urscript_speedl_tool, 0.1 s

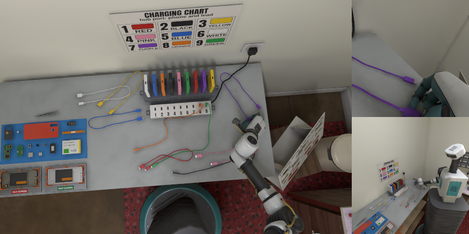R 329 1255 201, -13 94 32, 82 -8 56, 4, tips 18 33 106, 19 60 108, 7 45 63, -10 42 56, -22 41 51. Base. Camera 2091, -1 99 17, 100 1 0

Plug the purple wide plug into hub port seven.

speedl(in_tool([-0.040, -0.211, -0.033, -0.35, -0.06, 0.97]), a=5)
rq_move(255)
set_thumb([0.000, 0.020, -0.010])
set_index([-0.004, -0.010, -0.010])
set_middle([0.000, 0.000, 0.000])
set_ring([0.002, 0.008, -0.009])
set_little([0.000, 0.000, 0.000])
set_base([0.000, 0.000, 0.00])
